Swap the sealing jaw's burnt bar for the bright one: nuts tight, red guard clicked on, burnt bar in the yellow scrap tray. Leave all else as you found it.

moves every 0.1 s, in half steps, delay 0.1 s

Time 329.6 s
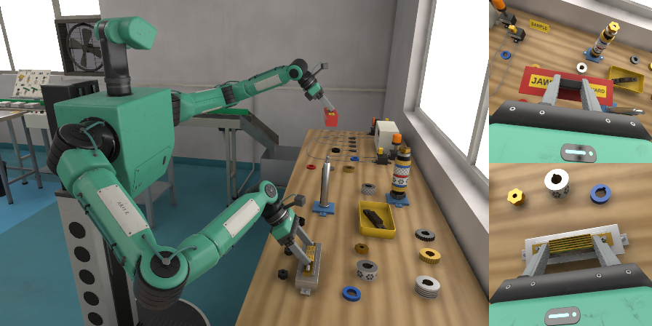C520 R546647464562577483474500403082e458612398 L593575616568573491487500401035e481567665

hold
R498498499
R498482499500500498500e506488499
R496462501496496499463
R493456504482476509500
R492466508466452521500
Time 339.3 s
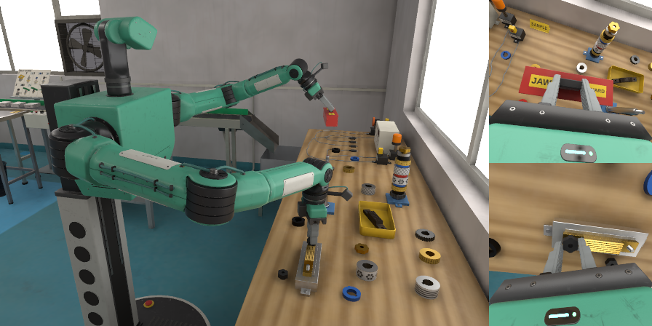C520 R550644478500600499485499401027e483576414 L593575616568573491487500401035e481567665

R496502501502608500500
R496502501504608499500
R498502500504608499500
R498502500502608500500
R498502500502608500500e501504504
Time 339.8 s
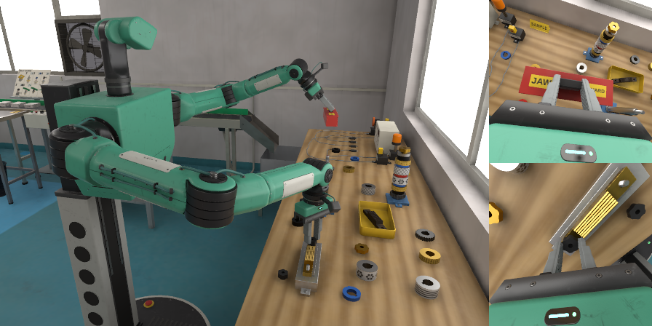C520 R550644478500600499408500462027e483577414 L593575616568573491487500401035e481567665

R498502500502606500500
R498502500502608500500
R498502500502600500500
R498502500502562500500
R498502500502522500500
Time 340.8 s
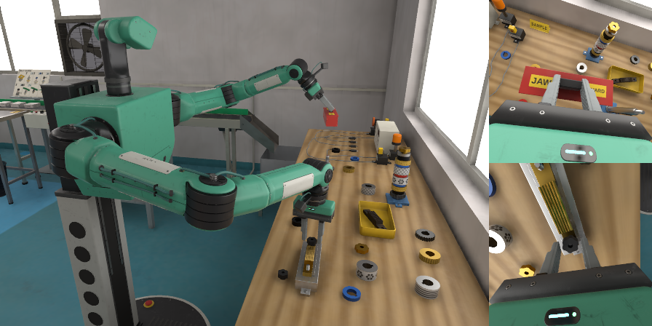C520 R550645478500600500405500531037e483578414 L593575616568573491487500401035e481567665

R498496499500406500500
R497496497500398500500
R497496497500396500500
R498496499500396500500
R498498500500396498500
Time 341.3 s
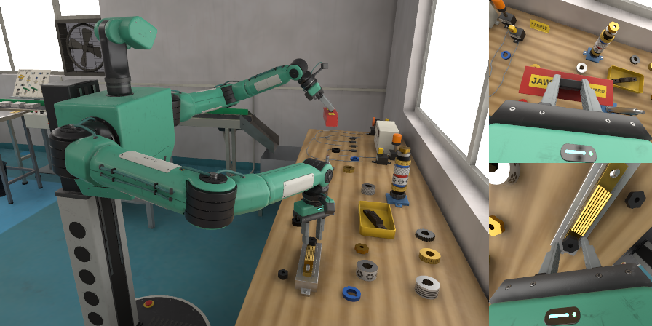C520 R550644478500600500419500441037e483577414 L593575616568573491487500401035e481567665

R496498499500396498500
R495498497500396498500
R498496499500396500500
R498496499498396500500
R498498499498396499500
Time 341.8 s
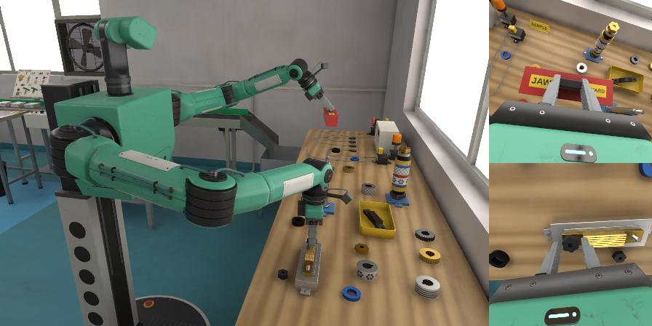C520 R550644478500600500506500400037e483576414 L593575616568573491487500401035e481567665

R498498499500398498500
R498498499500398500500
R498498499500396500500
R498498500500396500500
R498498499500396498500
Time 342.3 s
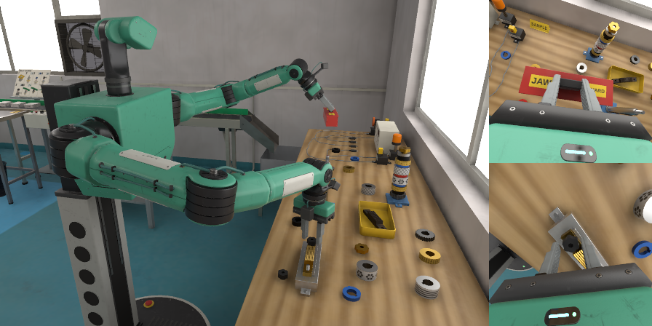C520 R550644478500600500587500451037e483575414 L593575616568573491487500401035e481567665

R498498499500396498500
R498498499500396500500
R498498499498396500500e504494507
R498498499498396500500
R498498499500396500500
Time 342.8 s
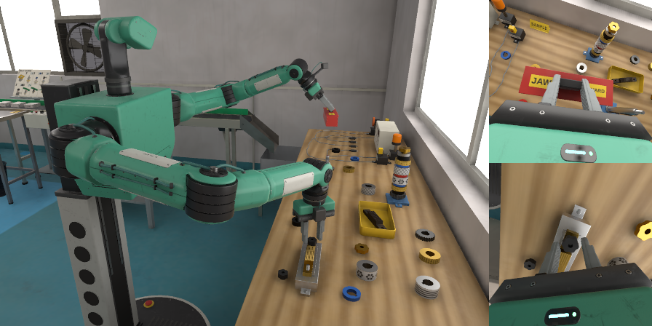C520 R550644478500600500589500546037e484574414 L593575616568573491487500401035e481567665

R498498499500396498500
R498498499500396498500
R498498499498396500500
R498498499498396500500
R498498499500396500500
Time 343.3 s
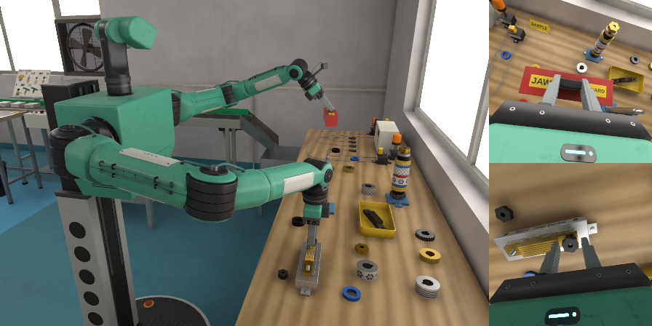C520 R550644478500600500509500600037e484574414 L593575616568573491487500401035e481567665

R498498499500398498500
R498498499500404498463
R498498499500440500500
R498498499500488500500
R498498499500544500500
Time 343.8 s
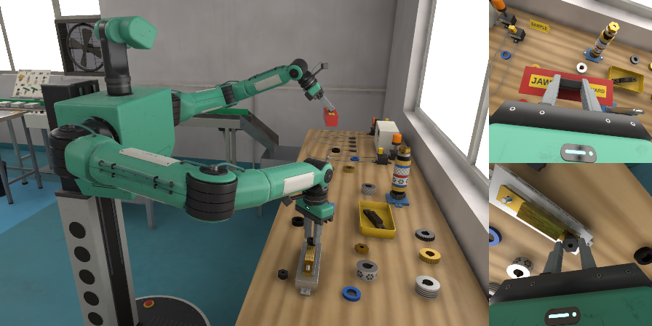C520 R550644478500600500448500585027e483573414 L593575616568573491487500401035e481567665

R498498499500586500500
R498498499500604500500
R498498499502608500500e503500505
R498498499502608500500
R498498499502608500500
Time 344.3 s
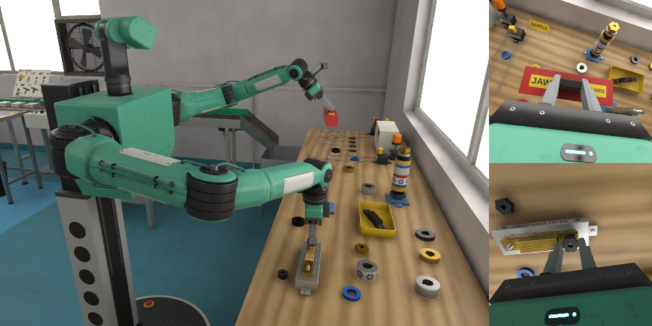C520 R550644478500600499538500593027e484573414 L593575616568573491487500401035e481567665

R498498499502608500500
R498498500502608500500
R498498500502608500500
R498498500504608499500
R498498500504608499500
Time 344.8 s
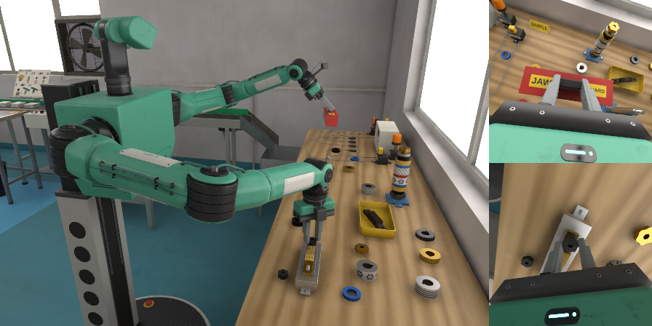C520 R550645478500600500599500515027e483575414 L593575616568573491487500401035e481567665

R498498499501608498500e503500503
R498498499500606498500
R498498499500608500500
R498498500502608500500
R498498500502608500500
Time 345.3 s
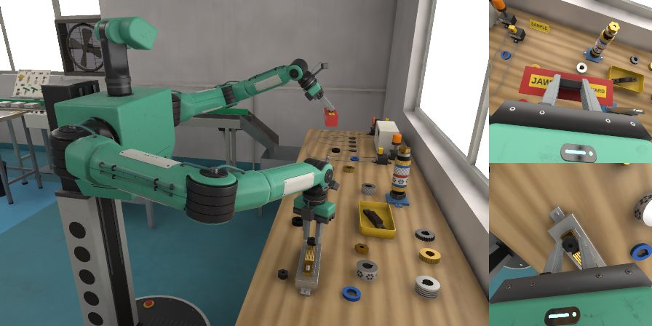C520 R550645478500600500563500423027e483575414 L593575616568573491487500401035e481567665

R498498500502608500500
R498498500502608500500
R498498500502608500500
R498498500502608500500
R498498499502606500500
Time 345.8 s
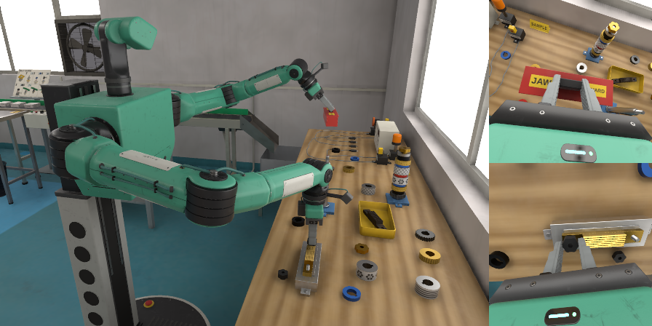C520 R550645478500600499466499406027e483576414 L593575616568573491487500401035e481567665

R498498499502606500500e500502502
R498498499502608500500
R498498500502608500500
R498498499501608498500
R498498499501608498500
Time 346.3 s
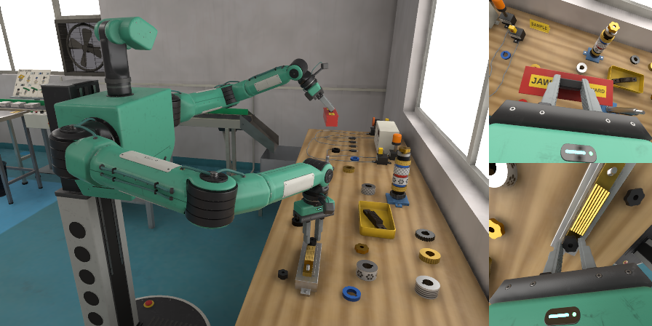C520 R550645478500600499402499481027e483577414 L593575616568573491487500401035e481567665

R498498499501608498500
R498498499501600498500
R498498499501562498500
hold
R498498499500504500500
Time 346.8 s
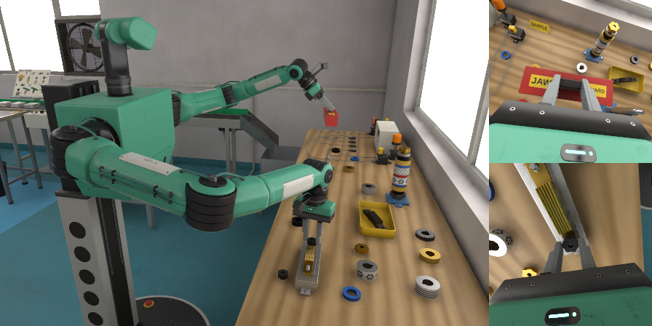C520 R550645478500600500412500547027e483579414 L593575616568573491487500401035e481567665

hold
hold
R498498499500476500510
R496498499500450498500
R496498499500426498500
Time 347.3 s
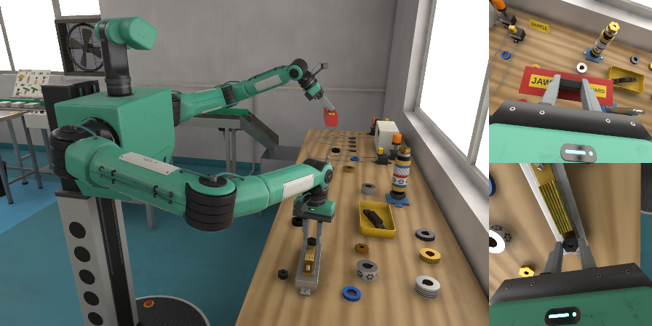C520 R550645478500600500405500531037e483579413 L593575616568573491487500401035e481567665

R498498499498408500500
R498498499498398500500
R498498500500396500500e503490505
R498496499500396500500
R498496499500396498500
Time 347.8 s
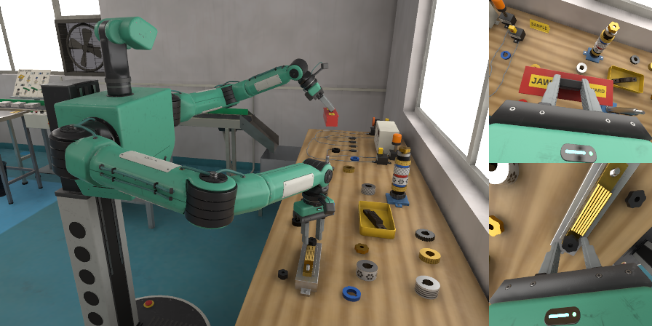C520 R550645478500600500420500441037e483576414 L593575616568573491487500401035e481567665

R498498499500396498500
R498498499500396498500
R498496499500396500500
R498496499498396500500
R498498499500396498500
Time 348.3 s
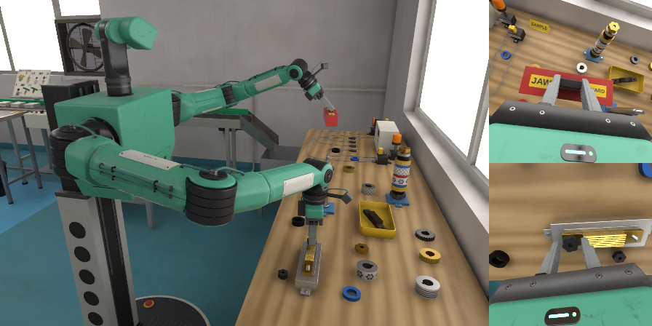C520 R550644478500600500506500400037e483575414 L593575616568573491487500401035e481567665

R498500499500396498500
R498498499500396500500
R498498499498396500500
R498498499498396499500
R496498499500396500500
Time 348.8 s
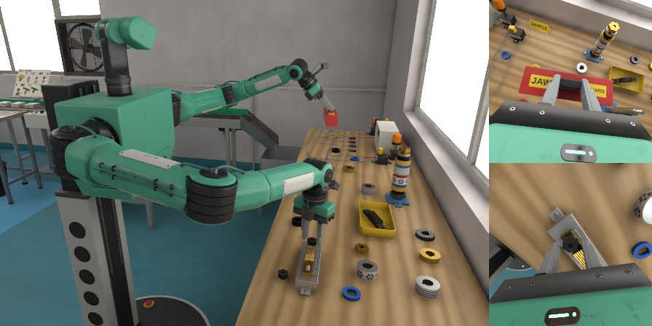C520 R550644478500600500587499451037e483575414 L593575616568573491487500401035e481567665

R498498499500396500500
R498498499500396500500
R498498499500396500500
R498498499500396498500
R498498499500396498500
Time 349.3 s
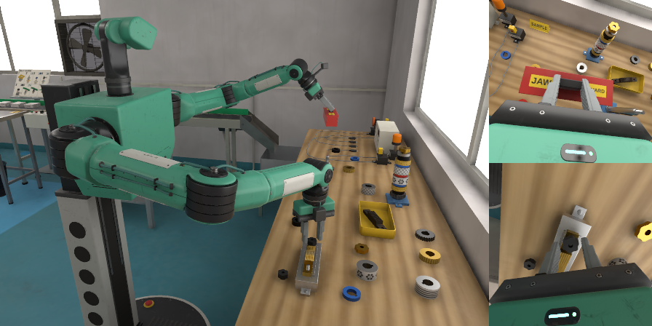C520 R550645478500600500588500547037e483574414 L593575616568573491487500401035e481567665

R498498499498396500500
R498498499498396500500
R498496499500396498500
R498496499500396498500
R498498499498396500500
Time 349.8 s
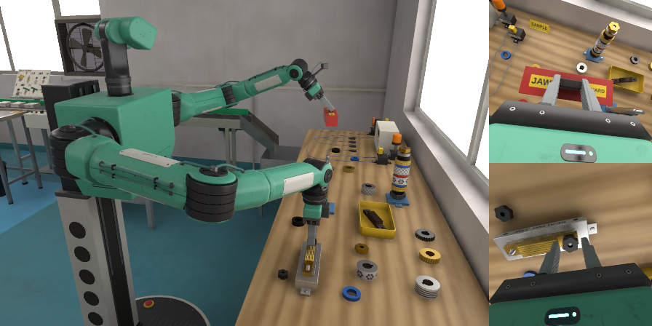C520 R550644478501600500508500600037e483574414 L593575616568573491487500401035e481567665

R498498500498396500500
R498498499500404500463
R498498499500442500500
R498498499500488500500e501494504
R496498499500544500500
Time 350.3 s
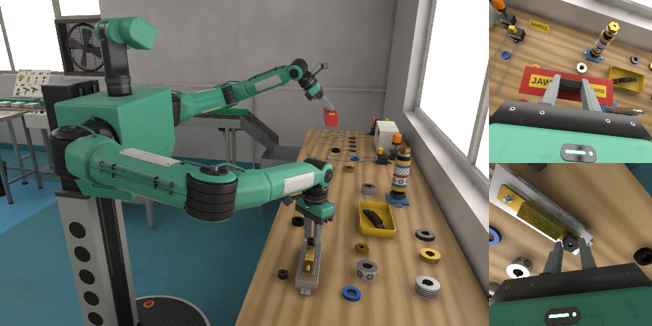C520 R550644478500600500447500585027e484573414 L593575616568573491487500401035e481567665

R496498499500586500500
R496498499502604500500
R496498499502608500500
R496498499502608500500
R496498501502608500500
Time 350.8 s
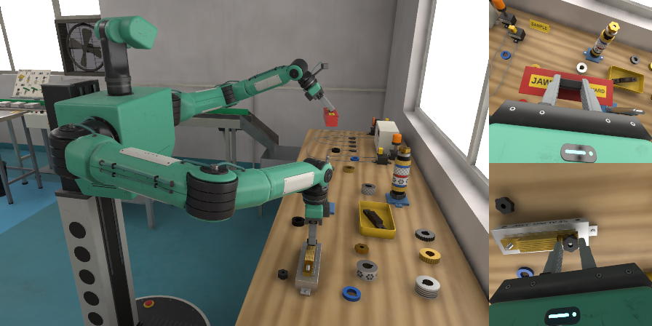C520 R550644478500600499537500593027e484573414 L593575616568573491487500401035e481567665

R496498501502608500500
R496498501504608499500
R496498501504608499500
R496498501504608499500e503502503
R498498500504608499500
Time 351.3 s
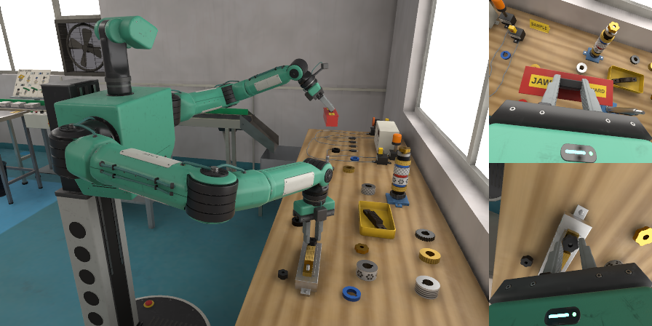C520 R550645478500600500599500516027e484574414 L593575616568573491487500401035e481567665

R498498500502608500500
R498498500502608500500 L498496499
R498498500502608500500
R498498500502608500500
R498498500502608500500
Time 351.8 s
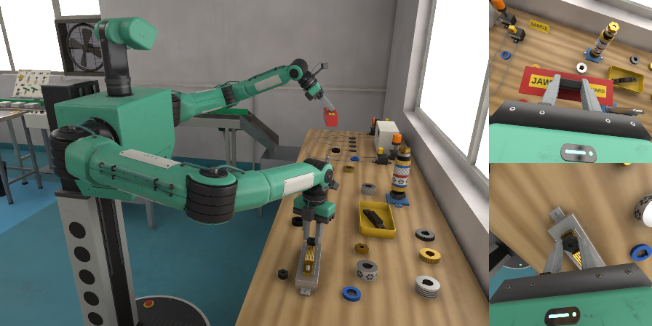C520 R550645478500600500564500423027e483575414 L593575616568573491487500401035e481568665

R498498500502608500500
R498498500502608500500
R498498500502608500500
R498498500502608500500
R498498500502608500500
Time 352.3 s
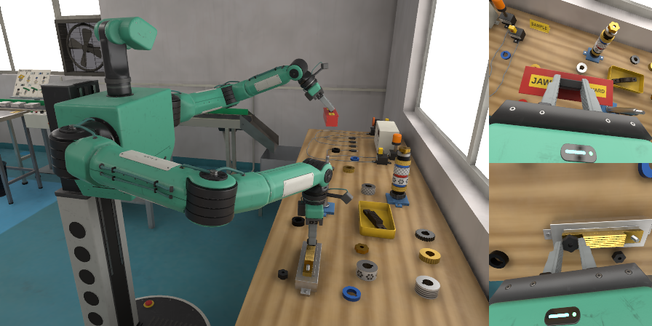C520 R550645478500600499467499406027e483576414 L593575616568573491487500401035e481568665

R498498500502608500500e501502504
R498498499504608499500
R498500499504608499500
R498500499502608500500
R498500499501608498500
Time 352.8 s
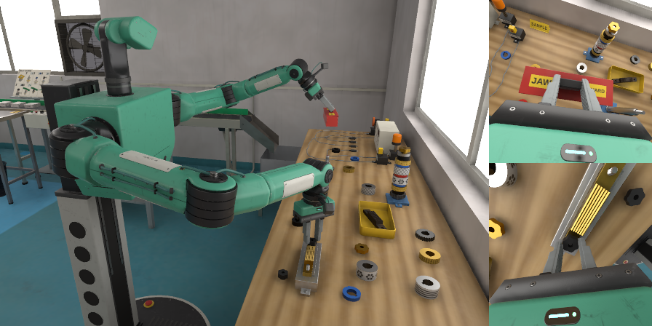C520 R550645478500600500402500481027e483577414 L593575616568573491487500401035e481567665

R498500499501608498500
R498500499502600500500
R498500499500562500500
R498500499500522500500
hold
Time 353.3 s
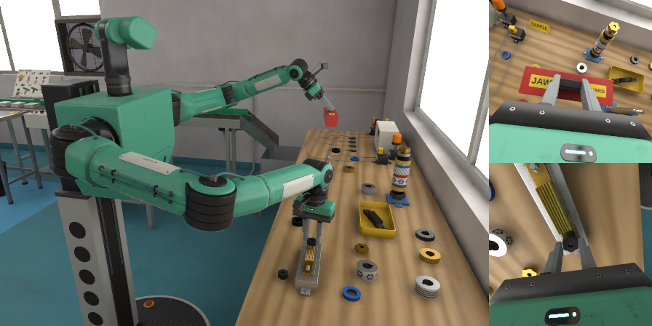C520 R550645478500600500412500548027e483579414 L593575616568573491487500401035e481567665

hold
R496498499500476500510
R496498499500450500500
R498498499500424498500
R498498499500402498500
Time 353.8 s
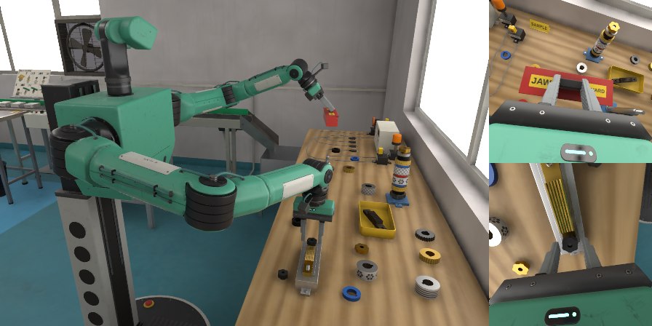C520 R550645478500600500401500515037e483578414 L593575616568573491487500401035e481567665

R498498499500394500500
R498496499498394500500
R498496500500392498500
R498498500500392498500e506490507
R497498497498392499500
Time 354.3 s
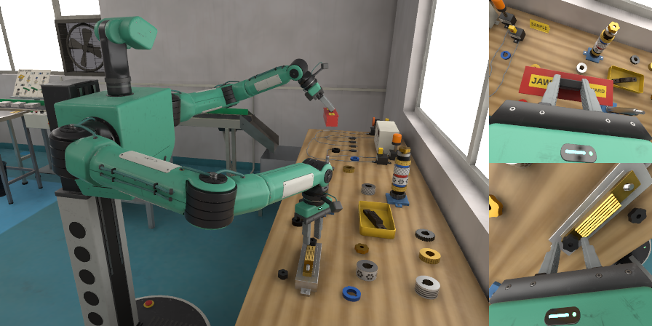C520 R550645478500600500436500423037e483576414 L593575616568573491487500401035e481567665

R498496499500392498500
R498498499500392500500
R498498499498394500500
R498498499500394500500
R498498499500392500500
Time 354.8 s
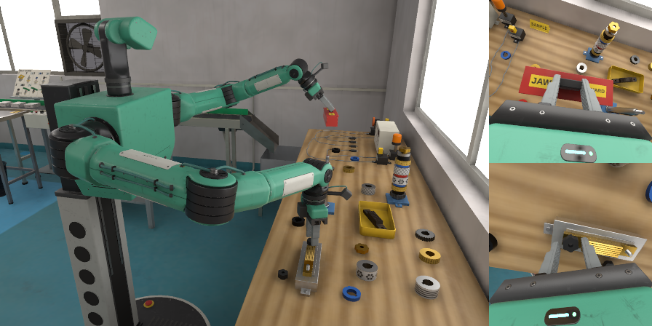C520 R550645478500600500533500406037e483575414 L593575616568573491487500401035e481567665

R498498499500392498500
R498498499500392498500
R498498499498392500500
R498498499498392500500
R498498499500394500500
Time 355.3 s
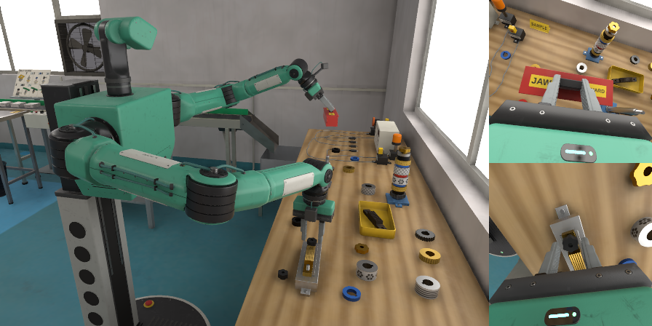C520 R550645478500600500598500481037e484575414 L593575616568573491487500401035e481567665

R498498499500400500462
R498498499500438498500
R498498499500488498500
R498498499500542500500
R498498499502584500500
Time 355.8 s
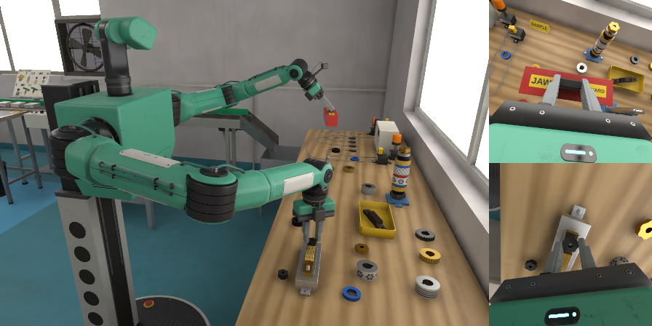C520 R550645478500600500599500514027e484575414 L593575616568573491487500401035e481567665

R498498499502602500500
R498498499502606500500e503498505
R498498499502606500500
R498498499502604500500
R496498499502604501500
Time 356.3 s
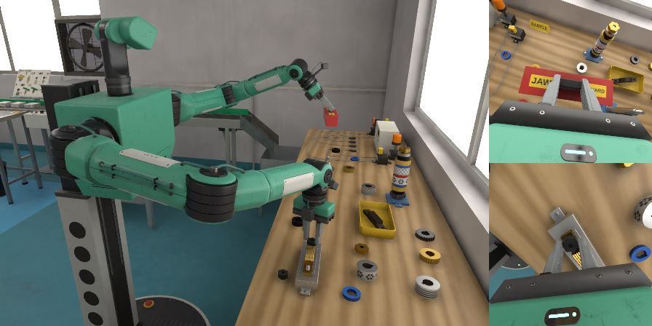C520 R550645478501600500566499424027e483575414 L593575616568573491487500401035e481567665

R496498499502606501500
R496498499502606501500
R496498499502604501500
R496498499502604500500
R496498499502606500500
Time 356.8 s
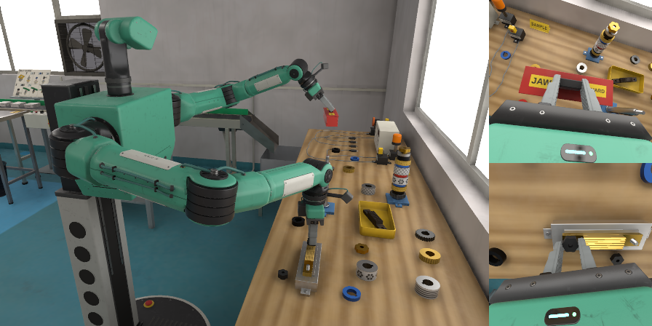C520 R550645478500600499473499404027e483576414 L594575616568573491487500401035e481567665

R496498501502608500500
R500498498502610500500
R500498498502608500500
R498500499502602500500e500500502
R498500499502564500500
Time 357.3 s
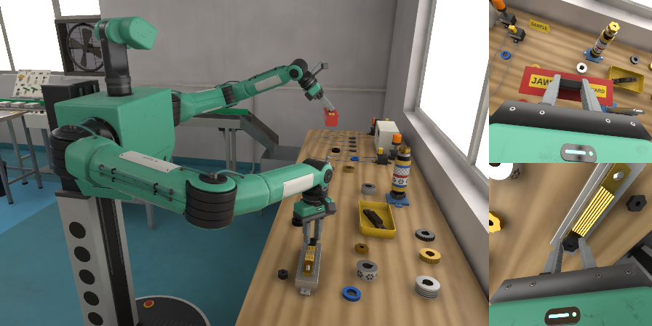C520 R550645478501600500405501470028e483577414 L593575616568573491487500401035e481567665

R498498499500522500500
hold
R498498499500504500500
R498498499500504500511
hold
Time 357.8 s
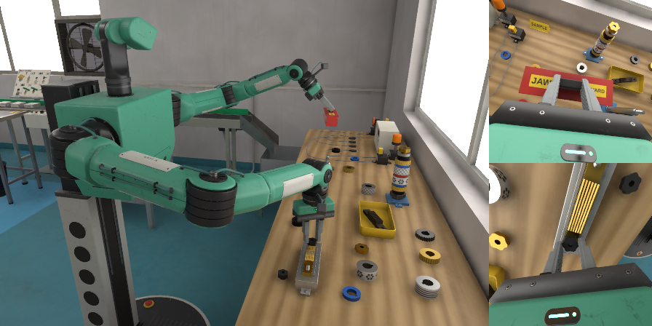C520 R550645478501600500402500479031e483577414 L593575616568573491487500401035e481568665

hold
hold
R498498499500498500500
R498492499500480500500
R498484499500458500500
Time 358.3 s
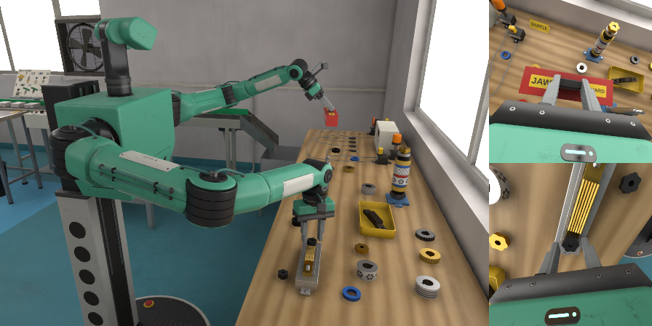C520 R550644478500600500404500473038e483576414 L593575616568573491487500401035e481568665

R498474499500434500500
R495472497500414498508
R488480493500404498500
R483492488500402500500
R481500482498402500500
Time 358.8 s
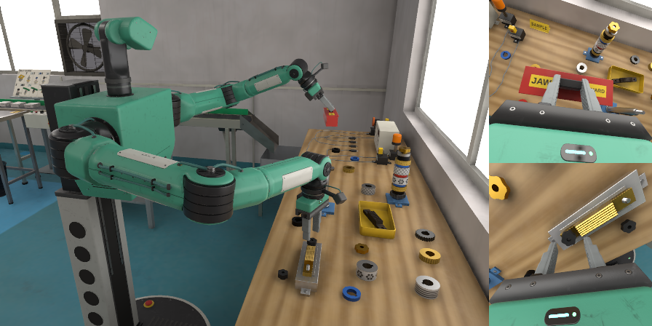C520 R548639477501600500452501412046e482573411 L593575616568573491487500401035e481568665

R481504480498400499500
R479504481500400498500
R478504479500402500500
R478504479498402500500
R479504481498400500500
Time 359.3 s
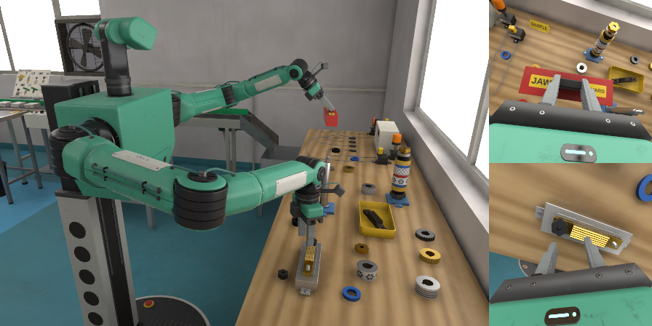C520 R543641471501600500543500410046e478573405 L593575616568573491487500401035e481568665

R479504481500400500500
R478506479500402500500
R479506481498400500500e490492486
R481504480498400499500
R479502481500400500500
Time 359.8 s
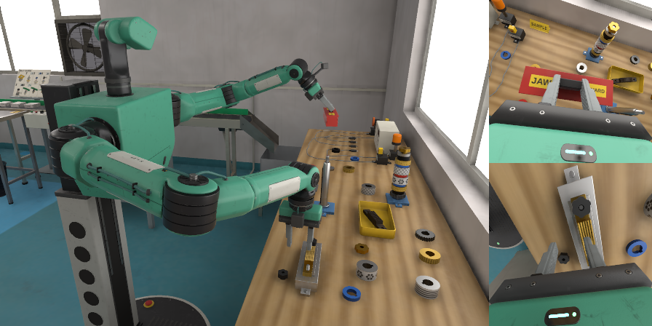C520 R538643466501600500599499484046e474572399 L593575616568573491487500401035e481567665

R477506481500402500500
R479506481500402500500
R481504480498400500500
R478504479498400500500
R479504481500402498500
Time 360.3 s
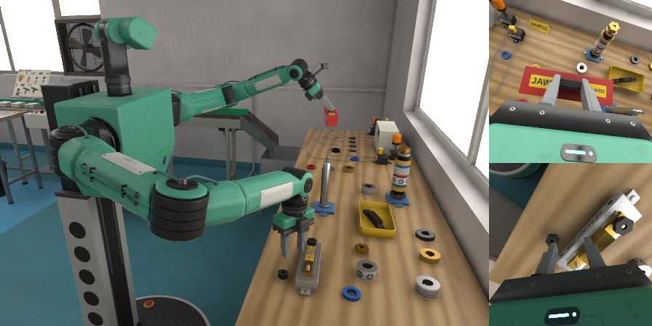C520 R533645461500600500570500571046e470572394 L593575616568573491487500401035e481567665

R479504481500402498500
R479504481498400500500e488492486
R479504481498402500500
R481504480498408500500
R483502484500424500500
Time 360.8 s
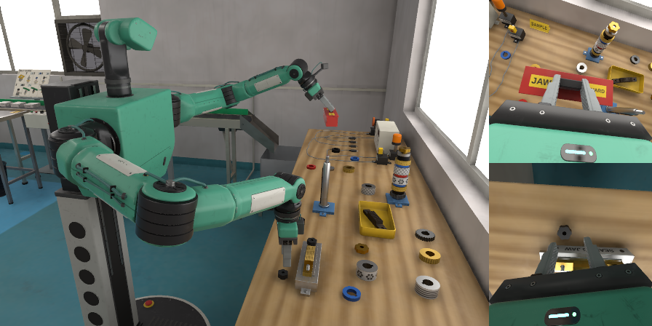C520 R528646456500600500485500599046e465571389 L593575616568573491487500401035e481568665

R489502488500446500500
R492502494500472500500
hold
R498498499
hold
R498500499500500500494
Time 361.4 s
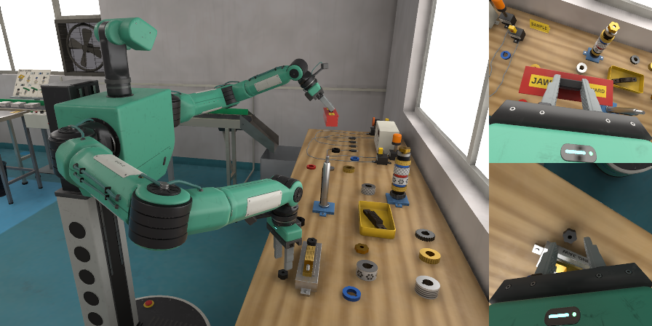C520 R526647455500600500461500592046e464571387 L593575616568573491487500401035e481568665

R498510499
R500522498
R500528498
R498530499
R498526499
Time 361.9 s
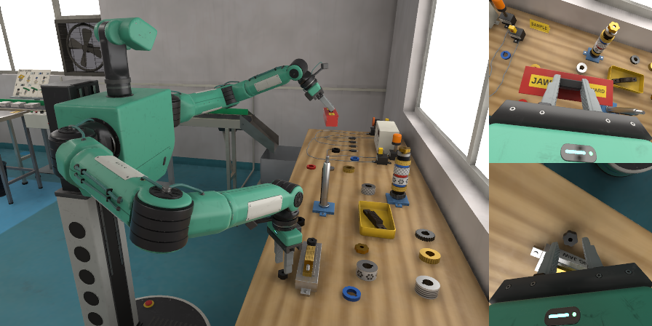C520 R526652455500600500461500592040e464574388 L593575616568573491487500401035e481568665

R498520499
R498512500
hold
R498498499
hold
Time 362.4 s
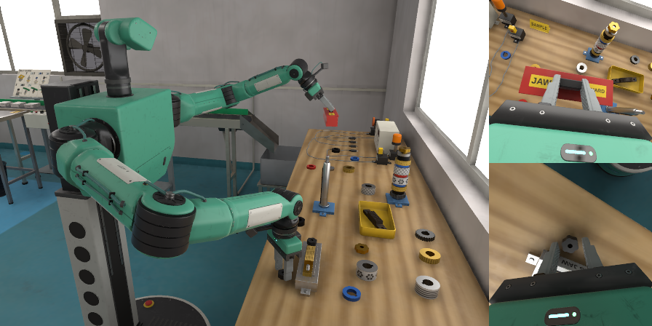C520 R526656455500600500461500592040e465576389 L593575616568573491487500401035e481568665

R498498499500500498460
hold
R498498499500500500500
hold
R498494499
R498480499
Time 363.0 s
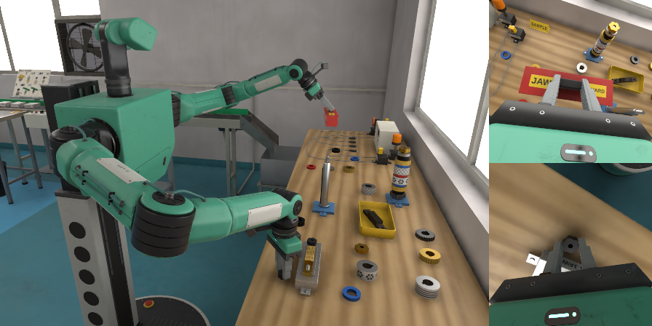C520 R526656455500600500461500592028e465576389 L593575616568573491487500401035e481568665

R498464500
R496442501
R501426498e502462500
R524432490e510462508
R549450483
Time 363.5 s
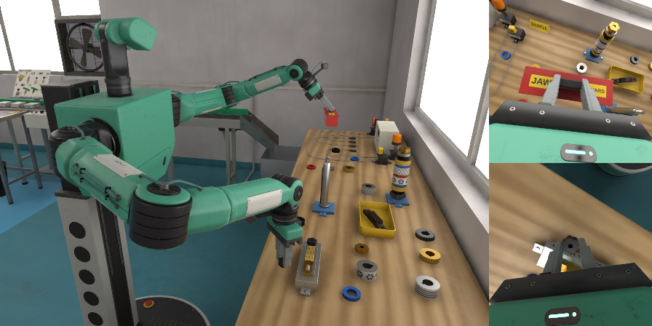C520 R528642454501600500461500592028e465568388 L593575616568573491487500401035e481568665

R563474480
R563492480
R542510485
R518520491
R503514495
